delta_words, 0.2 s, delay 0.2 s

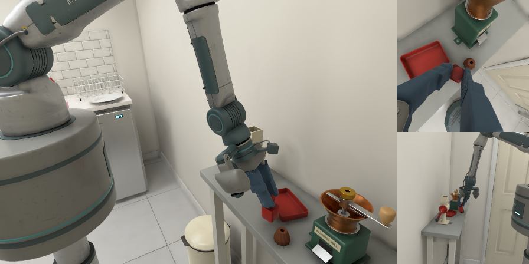R 147 428 513, 38 89 -26, -55 -1 -83, 23. Camera 520, -3 39 92, 100 8 0

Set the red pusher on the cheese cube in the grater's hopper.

R up 15 tipaway 0 close 23
